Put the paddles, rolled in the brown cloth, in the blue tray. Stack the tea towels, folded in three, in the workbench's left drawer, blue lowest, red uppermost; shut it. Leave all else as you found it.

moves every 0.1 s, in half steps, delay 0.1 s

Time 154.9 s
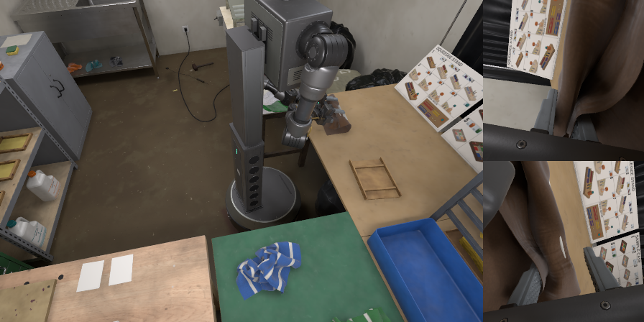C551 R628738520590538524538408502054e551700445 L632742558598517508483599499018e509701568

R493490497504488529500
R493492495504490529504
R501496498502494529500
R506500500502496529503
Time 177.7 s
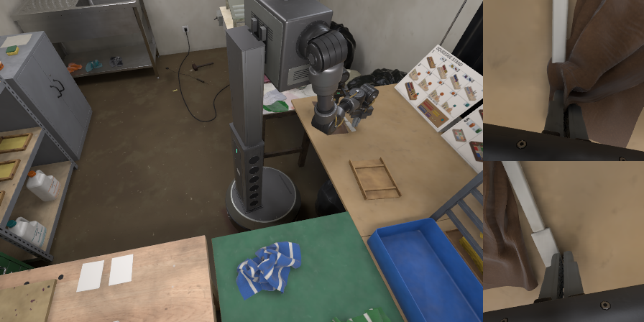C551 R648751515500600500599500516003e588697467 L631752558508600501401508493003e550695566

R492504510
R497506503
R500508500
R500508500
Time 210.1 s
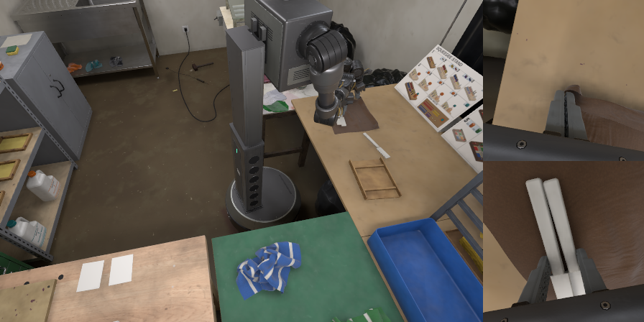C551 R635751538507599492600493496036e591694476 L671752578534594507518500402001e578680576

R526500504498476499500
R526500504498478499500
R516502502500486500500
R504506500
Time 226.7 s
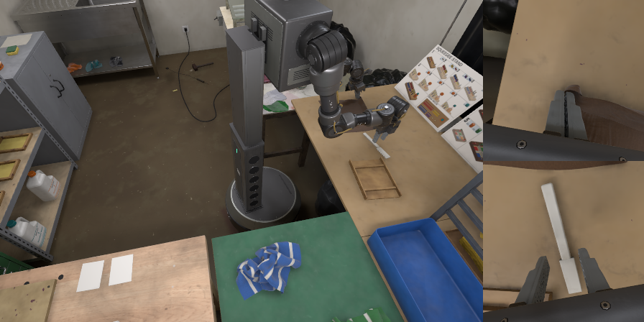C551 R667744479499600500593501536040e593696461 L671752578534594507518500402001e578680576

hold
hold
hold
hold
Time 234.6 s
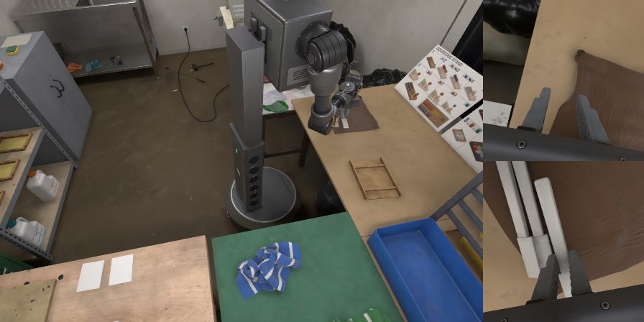C551 R633744527505600497599495490015e584698467 L648738576547588509518501402035e546697582

R487504523 L425506490503500482500
R484504524501502498500 L435516485505500483500
R486504525501502498500 L439520485504500484500
R487506523501502498500 L439520485502500484500
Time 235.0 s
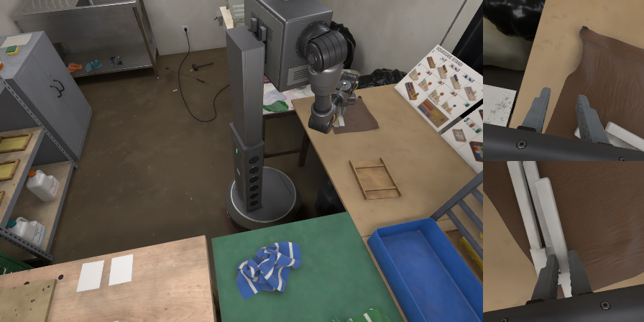C551 R630745532506600498599494488015e584697469 L633740574558581512518501402035e529698594

R484504524 L441520486502500484500
R484504524500502500500 L439520485504500484500
R487504523502504501500 L441518486504500484500
R488504521 L445518487504500484500
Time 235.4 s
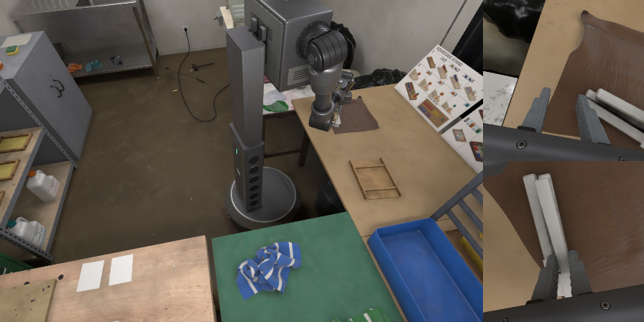C551 R628746537506600498599494486015e585697471 L622743571566574513518501402035e520697598

R492502514501502498500 L465512491502500490500
hold
hold
L502500501
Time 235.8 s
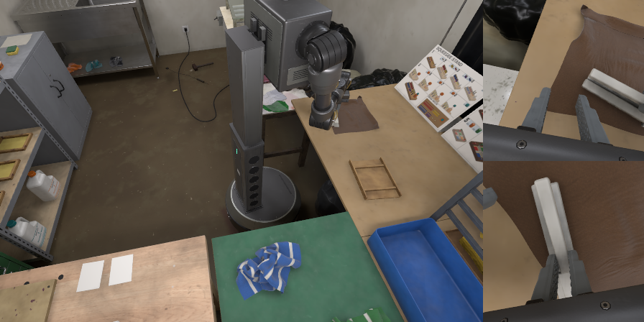C551 R626746539507600499599493485015e585697472 L616745570570570514518500402035e513697598

R498500499
R498504499
R498510499
R498514499
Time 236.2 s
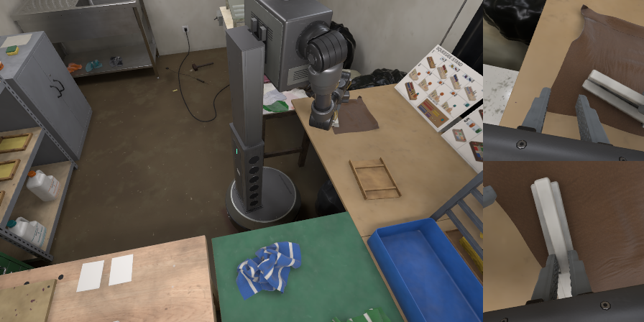C551 R626747539507600499599493485015e585697472 L616745570570570514518501402035e513697598

R500514500500500500537
R500508500
hold
hold
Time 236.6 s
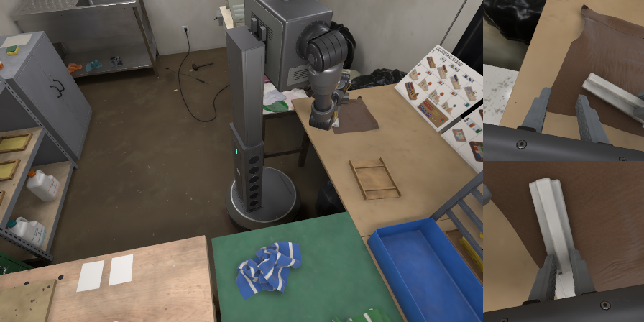C551 R626749539507600499599493485028e585697472 L616745570570570514518501402035e513697598

hold
hold
hold
hold
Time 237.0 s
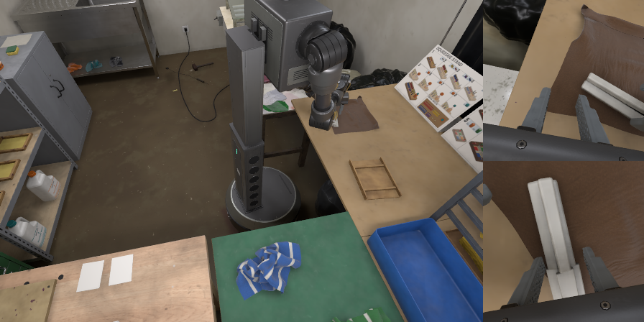C551 R626749539507600499599493485052e585697472 L616745570570570514518501402035e513697598

hold
hold
hold
R491502505500504500505
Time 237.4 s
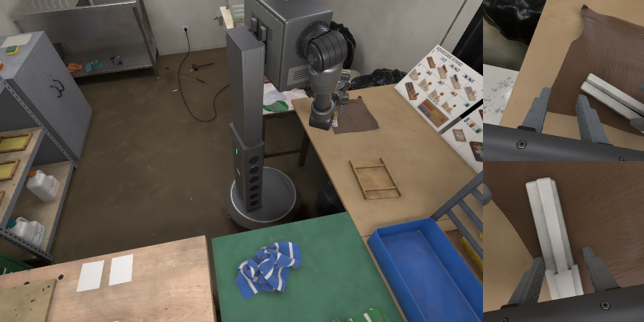C551 R626749539507600499599493485052e585697472 L616745570570570514518501402035e513697598

R483504511500508500500
R486508508
R495510502
R498512499
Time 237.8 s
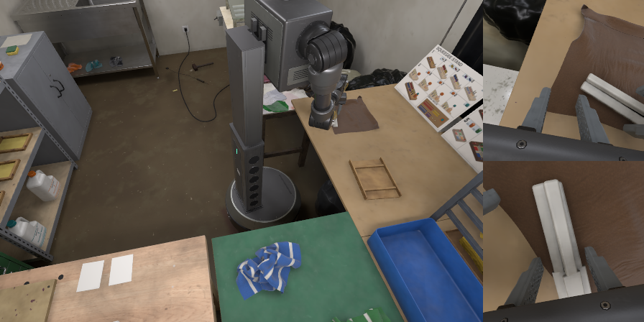C551 R624751541507600498598493481057e584697472 L616745570570570514518501402035e513697598

R500512500
hold
hold
R500500500500500500497
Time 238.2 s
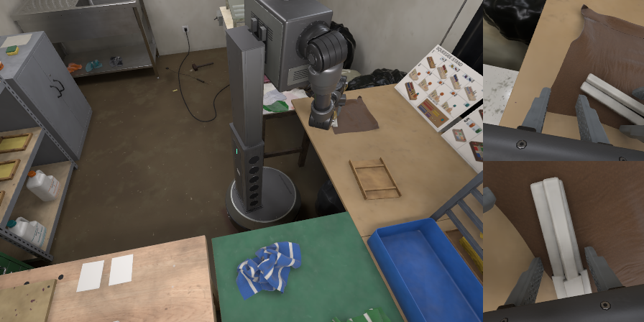C551 R624752541507600499598493482057e584697472 L616745570570570514518501402035e513697598

hold
R500500500
R500500500500500500497
hold
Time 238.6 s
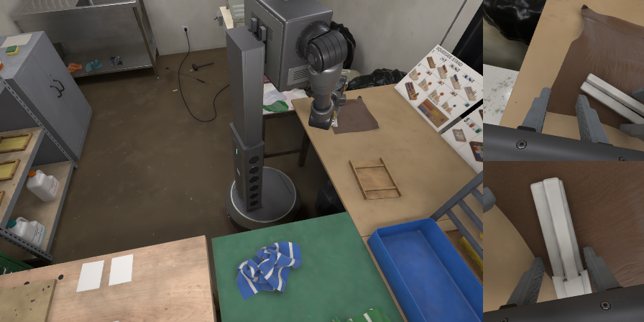C551 R624753541507600498598493482051e584697472 L616745570570570514518501402035e513697598

R500500500500500500497
hold
R500498500500500500497
hold
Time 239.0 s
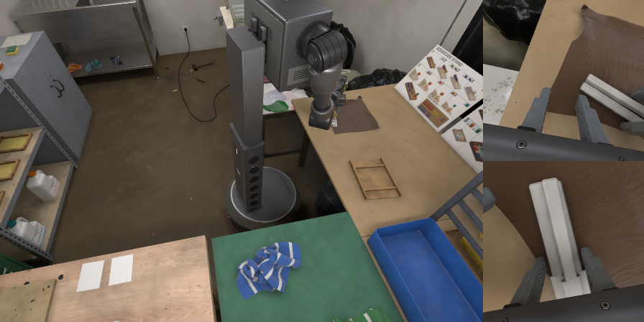C551 R624753541507600498598493482045e584697472 L616745570570570514518501402035e513697598

R500500500502500501497
hold
R500500500500500500497
hold
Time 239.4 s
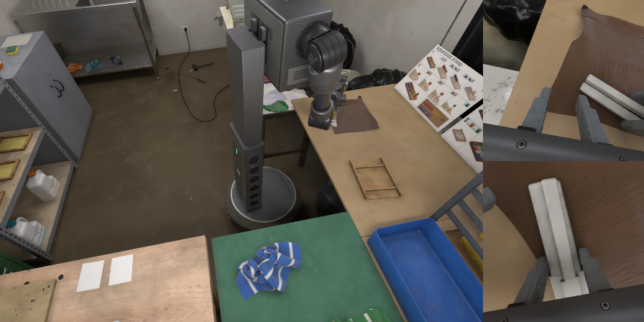C551 R624753541507600499598493481039e584697472 L616745570570570514518501402035e513697598

R500500500500500500497
hold
hold
hold
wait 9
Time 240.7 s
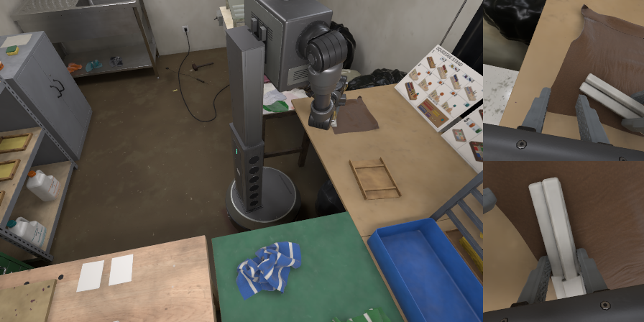C551 R624752541507600499598493482037e584697472 L616745570570570514518501402035e513697598

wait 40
R503498499
R504496500
R513496501498496499497
R519498501498492499496
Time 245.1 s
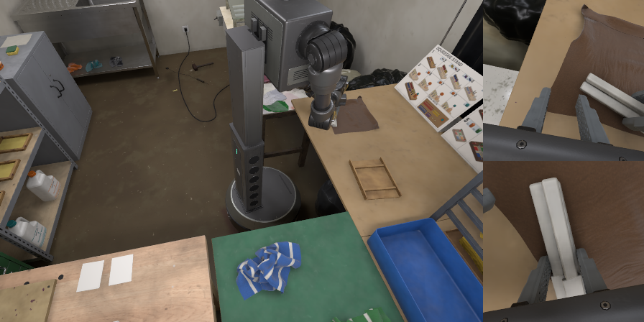C551 R624752541507600499598493482037e585696473 L616745570570570514518501402035e513697598

R523498501497490501500
R523500501496488500500
R523500501496488499500
R524500499496488499509
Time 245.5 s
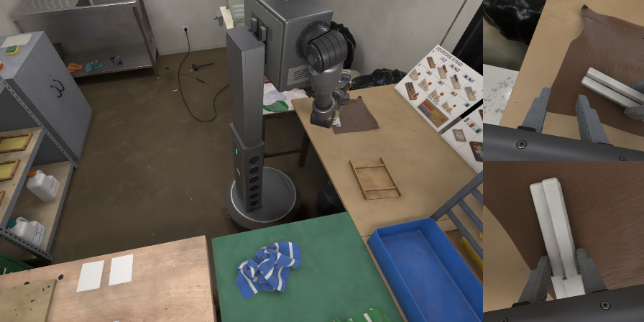C551 R629752541507600497599493489036e587695475 L616745570570570514518501402035e513697598

R522500498497490501500
R523498501497490501500
R523498501496490499500
R523500501496488499500
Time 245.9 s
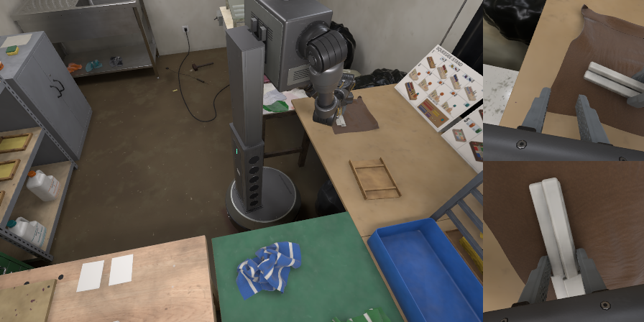C551 R634752541507600495600493497036e590694477 L616745570570570514518501402035e513697598

R523500501498488499500
R522500500498490499500
R522500500496490499500
R523500501496488500500
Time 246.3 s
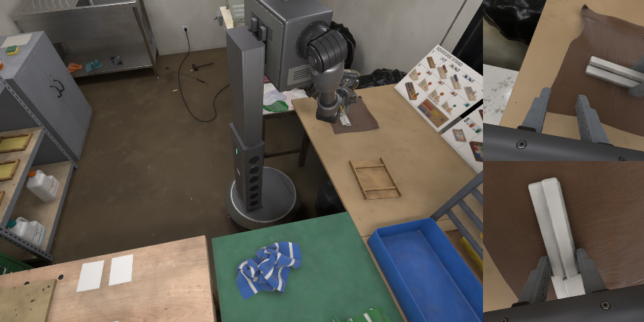C551 R639752541508599494599492507036e595692479 L616745570570570514518501402035e513697598

R523500501497488501500
R521500502498490499500
R514502501
R506504500
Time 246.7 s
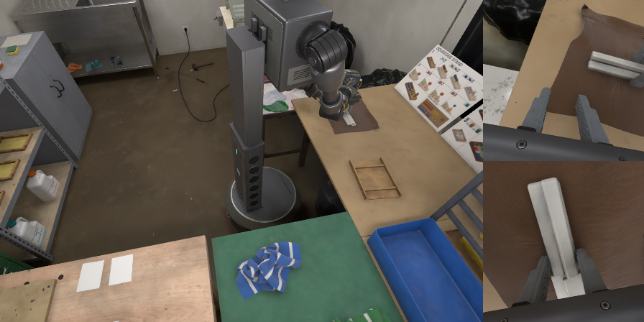C551 R644752541509599492599493514036e597690480 L616745570570570514518501402035e513697598

R501504498
hold
hold
hold
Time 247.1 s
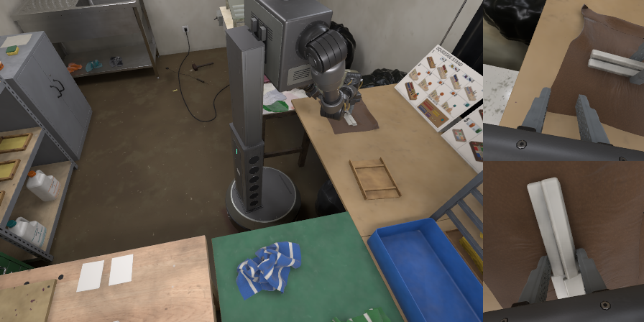C551 R645752541509599492599492515036e598690480 L616745570570570514518501402035e513697598

hold
hold
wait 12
L503510499500504500500
L503520499500508500500
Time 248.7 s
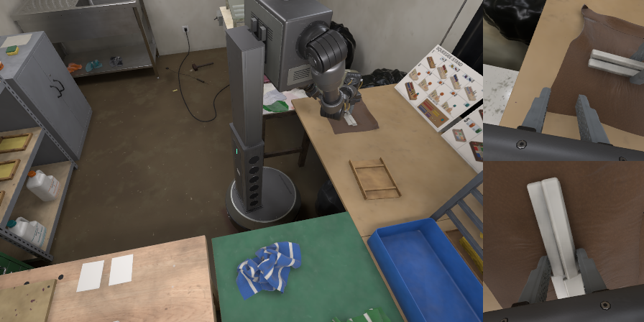C551 R645752541509599492599492515036e598690480 L616745570570570514518501402035e513697598

L502524501500508500500e503494519
L500522500500508500500
L500516500
L500512500
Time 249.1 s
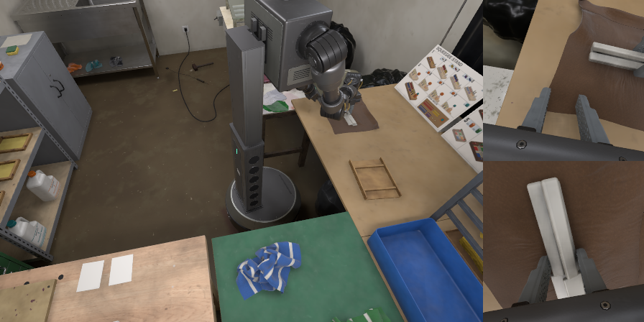C551 R645752541509599492599492515036e598690480 L616750570571570510513501401035e513696601

L501510498
L501508498500500500495
L501504496
L500504496500500500490
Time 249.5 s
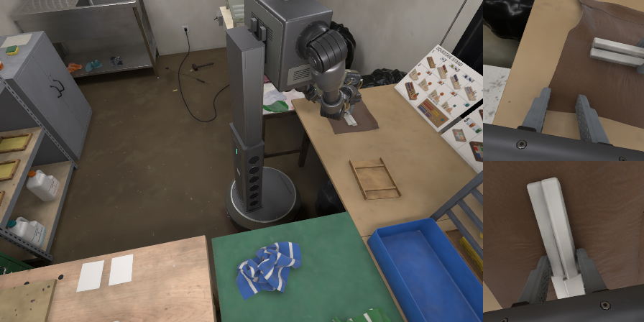C551 R645752541509599492599492515036e598690480 L616752569571570509512501401035e513696601

L500504494
L500504494499500502492
L501504492
L500504494502500501494
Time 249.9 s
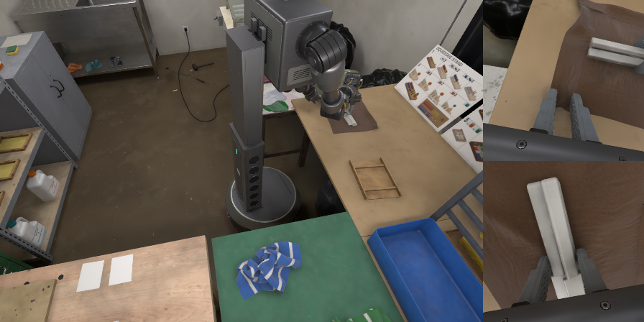C551 R645752541509599492599492515036e598690480 L616752568571570509512500401018e514697600

L501504492
L501504492499500502494
L499504491499500502494
L501504492
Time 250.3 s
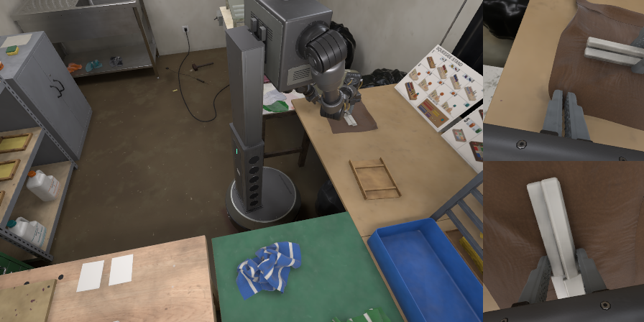C551 R644752541509599492599492515036e598690480 L617752567571569509512500401003e514697599

L500504494499500502495
hold
hold
hold
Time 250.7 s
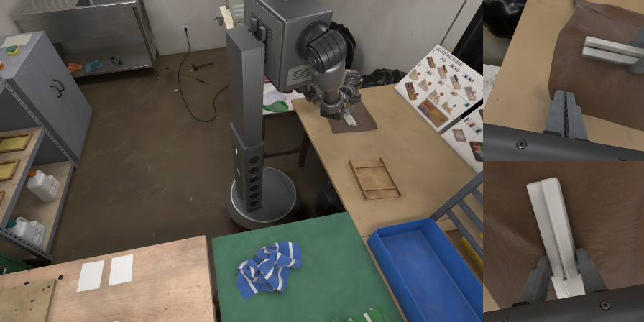C551 R644752541509599492599492515036e598690480 L617752566571570509513500401002e514697598

hold
hold
hold
hold
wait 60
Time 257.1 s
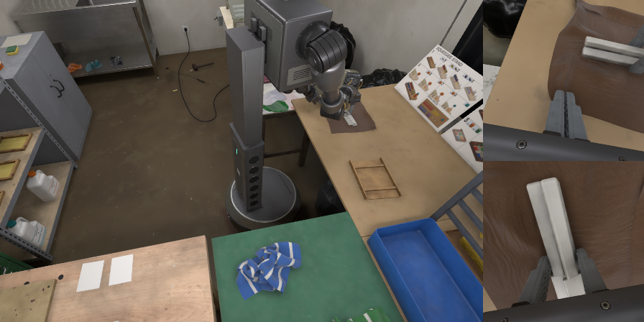C551 R644752541509599492599492515036e598690480 L617752566571570509513500401002e514697598

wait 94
R500502500500500500504
hold
hold
R500502500
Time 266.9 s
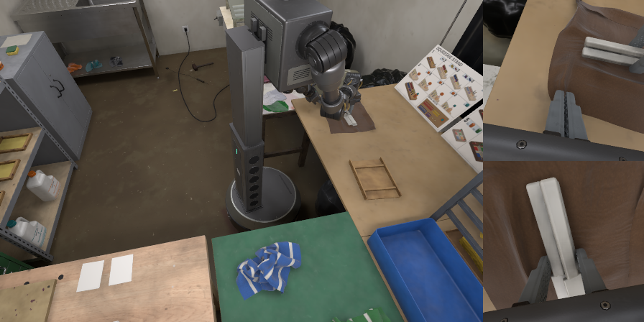C551 R644752541509599492599492515035e598690480 L617752566571570509513500401002e514697598

hold
hold
R500502500499500502504
hold
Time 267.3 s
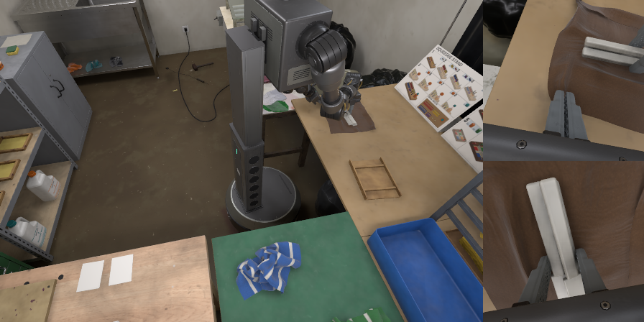C551 R644752541509599492599492515035e598690480 L617752566571570509513500401002e514697598

R500502500500500500500
hold
hold
hold
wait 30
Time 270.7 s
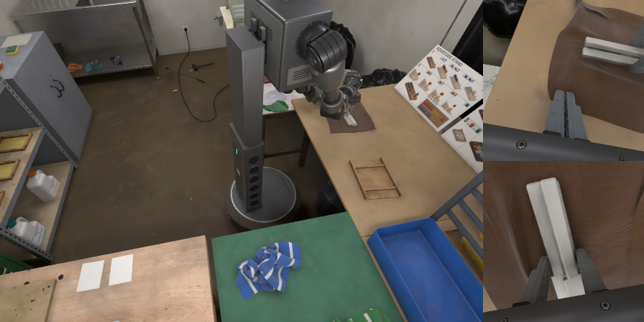C551 R644752541509599492599492515035e598690480 L617752566571570509513500401002e514697598

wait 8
R500502500500500500521
hold
hold
hold
hold
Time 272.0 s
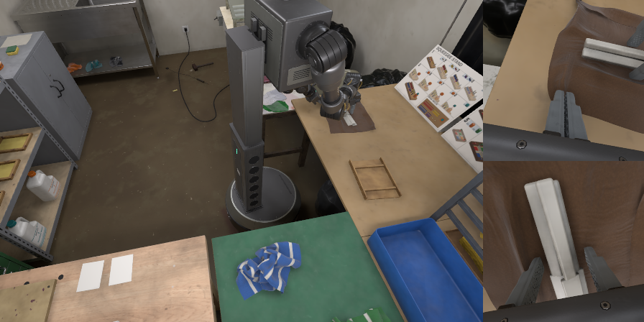C551 R644753541509599492599492515056e598690480 L617752566571570509513500401002e514697598

R498490499
R496480499500500500497
R496474499505508498500
R499472497511516494500
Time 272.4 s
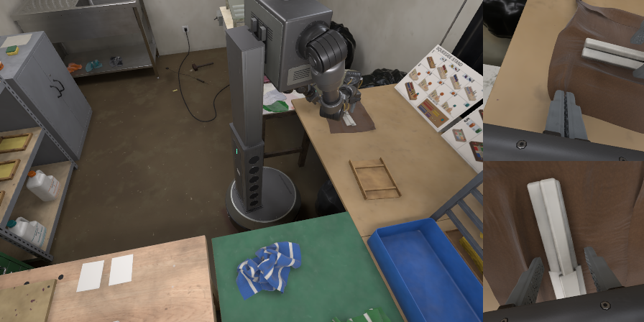C551 R644750541509599492599492514056e598690480 L617752566571570509513500401002e514697598

R499474497512522492494
R498474495512524492495
R492484488514524491500
R486494480514526491497
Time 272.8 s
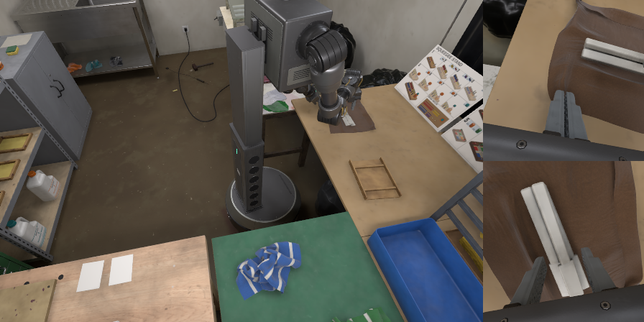C551 R643744540515599500599485497048e594693475 L617752566571570509513500401002e514697598

R483500472516528491500
R481500471517528489500
R481502471515526489500
R480500473514526491495
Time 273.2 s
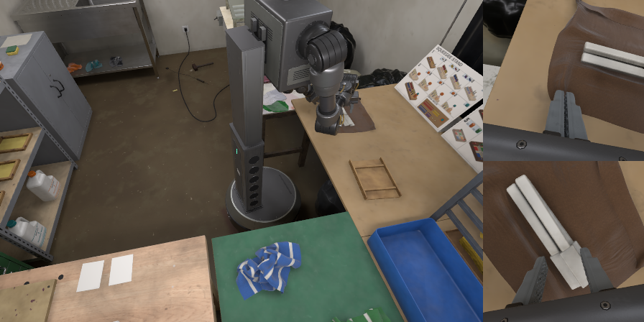C551 R639743534523597508595480475045e590697464 L617752566571570509513500401002e514697598

R481500471516528491500
R483500472517526489500
R483500472517526489500
R481500471516528491496
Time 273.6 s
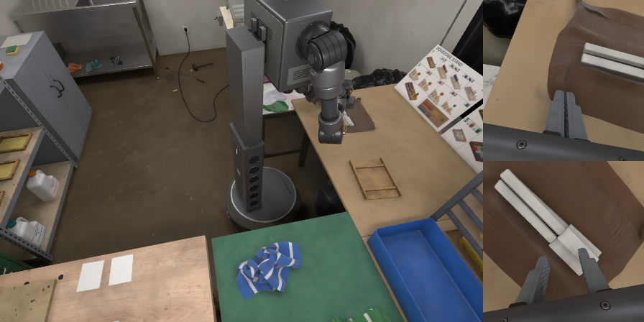C551 R634743527534593514584477451040e592698446 L617752566571570509513500401002e514697598

R480500473514526491500
R482500474514526491500
R483504476516526491500
R481508482516528491500
